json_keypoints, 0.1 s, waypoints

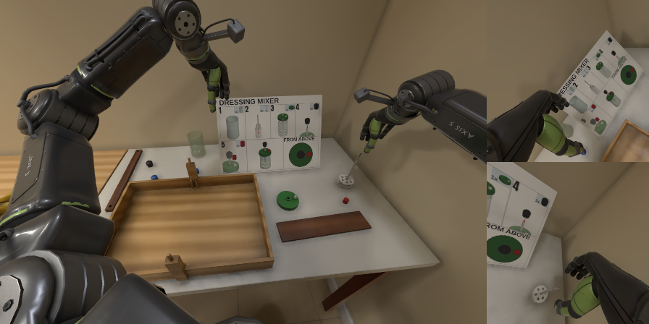R 693 -85 201, 0 -1 -100, 99 11 0, 56, tips 15 11 124, 21 81 126, 4 83 125, -12 83 122, -27 82 110. L 505 337 323, 0 -1 -100, -98 -20 0, 77, tips 15 -4 125, 21 -95 126, 4 -96 125, -12 -97 122, -28 -96 106. Base. Head 28 41. Camera 98 41 524, 67 35 -66, 47 -88 0
{"right": {"points": [693.2, -83.6, 320.8, 655.4, -89.2, 201.0, 730.5, -80.6, 200.7], "thumb": [15.1, 11.5, 124.4], "index": [21.0, 81.3, 125.6], "middle": [4.1, 82.8, 125.4], "ring": [-12.4, 82.9, 121.7], "little": [-27.5, 81.7, 110.3]}, "left": {"points": [505.5, 338.0, 443.4, 458.0, 327.3, 323.5, 552.7, 347.0, 323.2], "thumb": [15.2, -3.8, 125.4], "index": [21.0, -94.6, 126.0], "middle": [4.1, -96.5, 125.4], "ring": [-12.4, -96.9, 121.6], "little": [-28.0, -96.5, 106.0]}, "base": [0.0, 0.0, 0.000], "head": [0.489, 0.713]}

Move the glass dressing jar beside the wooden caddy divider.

{"right": {"points": [701.4, -86.1, 312.2, 676.1, -90.4, 192.1, 727.4, -84.5, 192.2], "thumb": [15.1, 23.7, 124.5], "index": [21.0, 69.8, 125.6], "middle": [4.1, 70.7, 125.4], "ring": [-12.4, 71.3, 121.7], "little": [-27.5, 73.1, 109.3]}, "left": {"points": [529.2, 399.2, 408.0, 480.7, 382.1, 288.0, 577.8, 416.7, 288.1], "thumb": [15.2, 2.3, 124.7], "index": [21.0, -96.2, 125.8], "middle": [4.1, -94.9, 125.3], "ring": [-12.5, -96.9, 121.7], "little": [-28.1, -97.4, 105.9]}, "base": [-0.6, 0.2, 0.000], "head": [0.486, 0.712]}
